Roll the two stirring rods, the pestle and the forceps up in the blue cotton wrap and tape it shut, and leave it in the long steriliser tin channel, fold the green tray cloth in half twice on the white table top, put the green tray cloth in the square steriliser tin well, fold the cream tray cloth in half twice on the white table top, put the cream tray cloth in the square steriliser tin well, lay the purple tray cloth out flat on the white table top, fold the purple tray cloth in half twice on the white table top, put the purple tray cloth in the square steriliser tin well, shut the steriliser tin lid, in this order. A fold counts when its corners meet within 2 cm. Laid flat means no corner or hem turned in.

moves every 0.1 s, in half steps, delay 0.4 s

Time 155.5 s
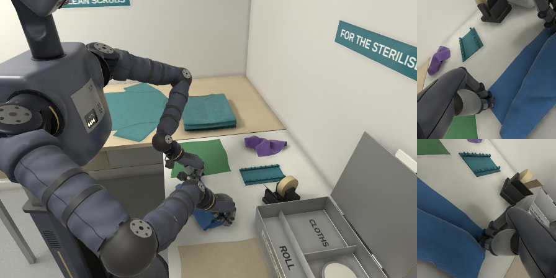C534 R506684409502600502585498553000t515543625i521551626m504548626r487547622l472549610e464602325 L483684455502600500401502483000t514458626i522451625m504452626r487453622l472451609e468606524

hold
hold
hold
hold
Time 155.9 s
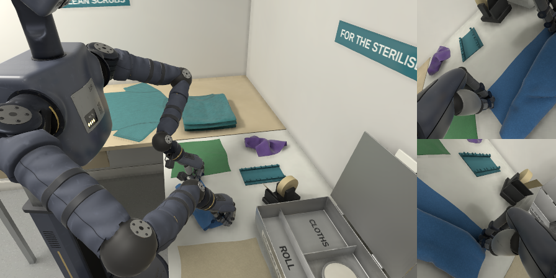C534 R506684409502600502585498553000t515543625i521551626m504548626r487547622l472549610e464602325 L483684455502600500401502483000t514458626i522451625m504452626r487453622l472451609e468606524

hold
hold
hold
hold
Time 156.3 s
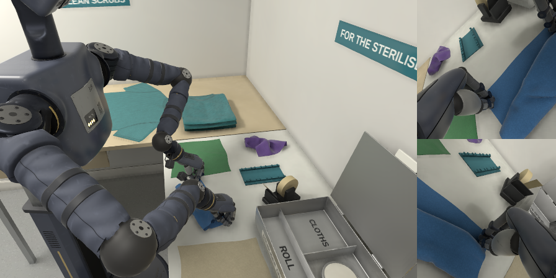C534 R506684409502600502585498553000t515543625i521551626m504548626r487547622l472549610e464602325 L483684455502600500401502483000t514458626i522451625m504452626r487453622l472451609e468606524

hold
hold
hold
hold
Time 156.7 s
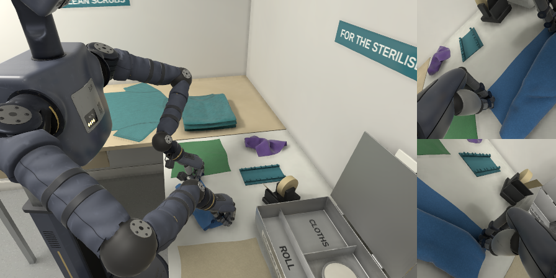C534 R506684409502600502585498553000t515543625i521551626m504548626r487547622l472549610e464602325 L483684455502600500401502483000t514458626i522451625m504452626r487453622l472451609e468606524

hold
hold
hold
hold
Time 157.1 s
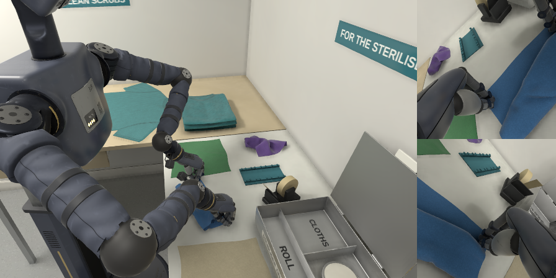C534 R506684409502600502585498553000t515543625i521551626m504548626r487547622l472549610e464602325 L483684455502600500401502483000t514458626i522451625m504452626r487453622l472451609e468606524

hold
hold
hold
hold
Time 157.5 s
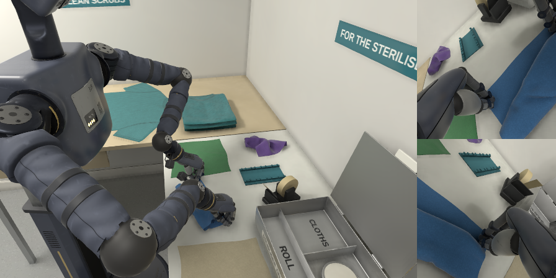C534 R506684409502600502585498553000t515543625i521551626m504548626r487547622l472549610e464602325 L483684455502600500401502483000t514458626i522451625m504452626r487453622l472451609e468606524

hold
hold
hold
hold
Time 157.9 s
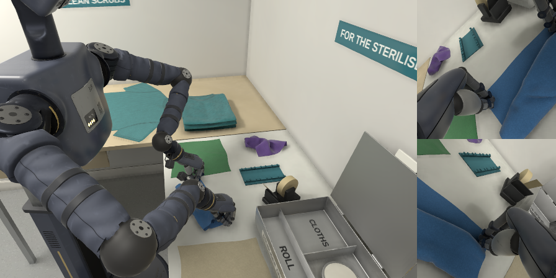C534 R506684409502600502585498553000t515543625i521551626m504548626r487547622l472549610e464602325 L483684455502600500401502483000t514458626i522451625m504452626r487453622l472451609e468606524

hold
hold
hold
hold
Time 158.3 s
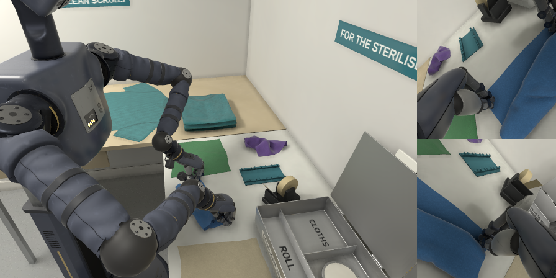C534 R506684409502600502585498553000t515543625i521551626m504548626r487547622l472549610e464603325 L483684455502600500401502483000t514458626i522451625m504452626r487453622l472451609e468606524

hold
hold
hold
hold
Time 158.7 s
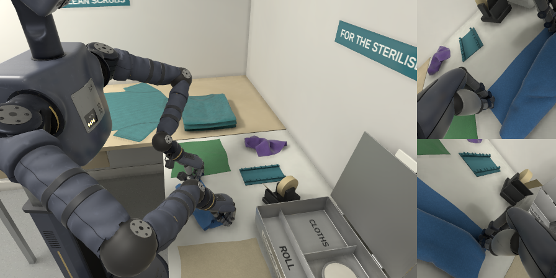C534 R506684409502600502585498553000t515543625i521551626m504548626r487547622l472549610e464603325 L483684455502600500401502483000t514458626i522451625m504452626r487453622l472451609e468606524

hold
hold
hold
hold
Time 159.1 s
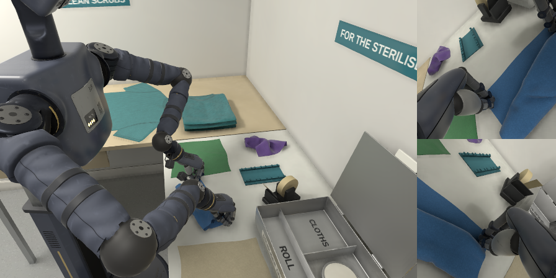C534 R506684409502600502585498553000t515543625i521551626m504548626r487547622l472549610e464603325 L483684455502600500401502483000t514458626i522451625m504452626r487453622l472451609e468606524

hold
hold
hold
hold
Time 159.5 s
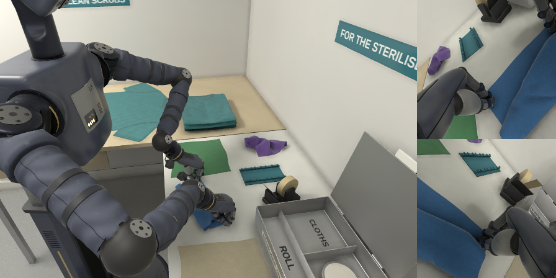C534 R506684409502600502585498553000t515543625i521551626m504548626r487547622l472549610e464603325 L483684455502600500401502483000t514458626i522451625m504452626r487453622l472451609e468606524

hold
hold
hold
hold
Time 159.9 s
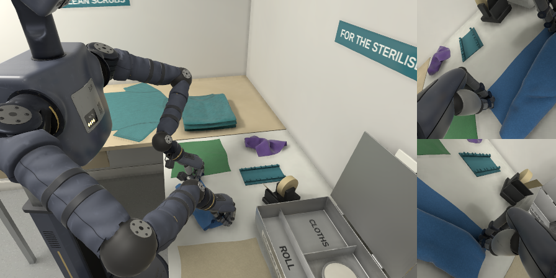C534 R506684409502600502585498553000t515543625i521551626m504548626r487547622l472549610e464603325 L483684455502600500401502483000t514458626i522451625m504452626r487453622l472451609e468606524

hold
hold
hold
hold
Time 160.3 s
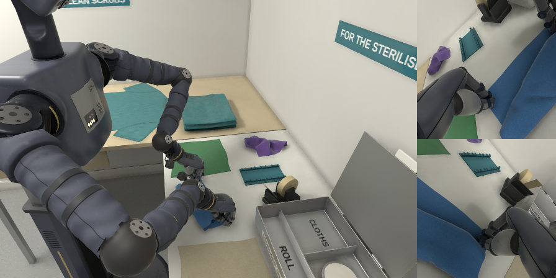C534 R506684409502600502585498553000t515543625i521551626m504548626r487547622l472549610e464603325 L483684455502600500401502483000t514458626i522451625m504452626r487453622l472451609e468606524

hold
hold
hold
hold
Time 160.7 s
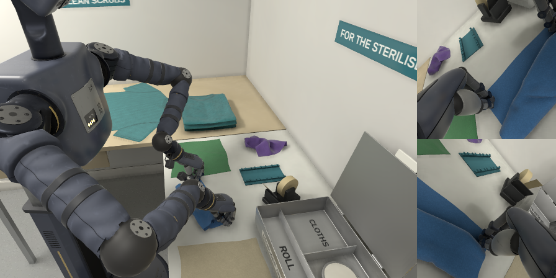C534 R506684409502600502585498553000t515543625i521551626m504548626r487547622l472549610e464603325 L483684455502600500401502483000t514458626i522451625m504452626r487453622l472451609e468606524

hold
hold
hold
L500500500500500502500
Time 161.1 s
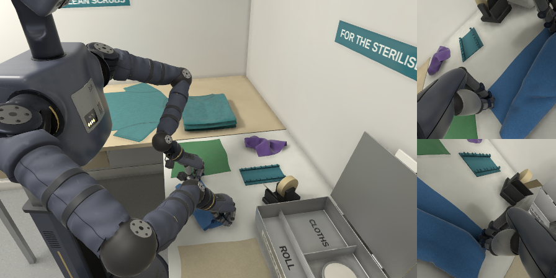C534 R506684409502600502585498553000t515543625i521551626m504548626r487547622l472549610e464603325 L483684455502600500401502483000t514458626i522451625m504452626r487453622l472451609e468606524

R500498500498500502500 L500498500
L500496502500500502500
R500498502498500502500
R500498502498500502500 L500498500500500502500
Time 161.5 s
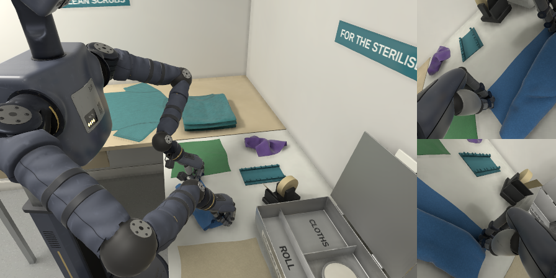C534 R506684409502600502585498553000t515543625i521551626m504548626r487547622l472549610e464603325 L483684455502600500401502483000t514458626i522451625m504452626r487453622l472451609e468606524

hold
R500500500 Lt501499498i499499500m500497499r500496500l500496500
hold
Lt501498499
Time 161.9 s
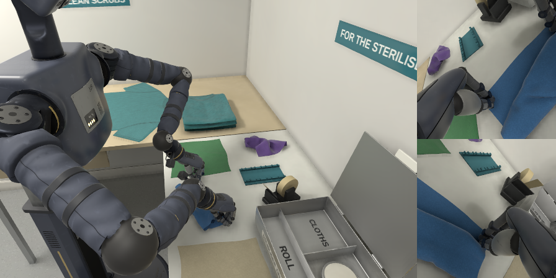C534 R506684409500600500585499553000t515543625i521551626m504548626r487547622l472549610e464602326 L483684455501600500401501483000t514458626i522451625m504452626r487453622l472451609e468605525

Lt501495499
Lt501493498i500499500m500501500
R498500500t501505498i500497499m500502499r500504500l499504500 Lt501497499i500496501m500497501r500497500l500496500
R498500498t501493499i500510501m500511500r499515501l498511501 Lt501507500i500488502m499488501r500488501l499489501
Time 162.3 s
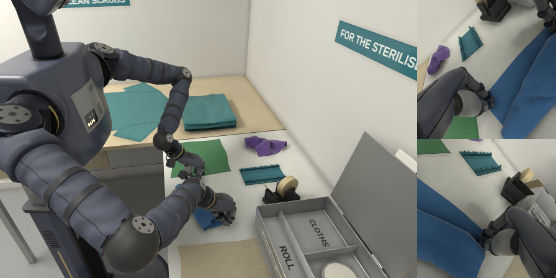C534 R506684409500600500585500553000t515543625i521551626m504548626r487547622l472549610e465601326 L483683455500600500401500483000t514460625i521451625m504450625r487450621l472448609e468605525

R498500498t500483500i501518500m499522502r500521500l499522500 L502500500498500502500t501516500i501481501m500484501r500484500l499484500
R496500498t500481500i501517499m500516500r500517500l500518500 Lt501517499i501480500m500488499r501488500l500488500
R496500498498500502500i500512499m500512499r501509499l501511499 Lt501512499i500486498m500490499r501491499l501493499
R498500498r500505500l502506499 L502500500r500494500l501494499
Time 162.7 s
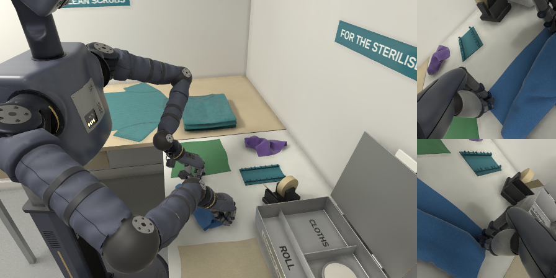C534 R506684410500600500585500553000t515542625i521551626m504549626r487548622l472549609e465601326 L483683455500600500401500483000t513460625i521451625m504449625r487448622l472446609e468605525

R498500498r500503500
R498500498l501503500
Lm500499500
hold
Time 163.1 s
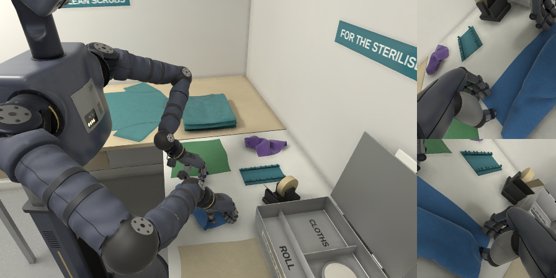C534 R505684409499600500585501553028t515525625i522569625m504568625r487568622l471570610e465601326 L483684455499600499401499483028t515476624i521432626m504434625r488433622l472431610e468604525

hold
hold
hold
hold
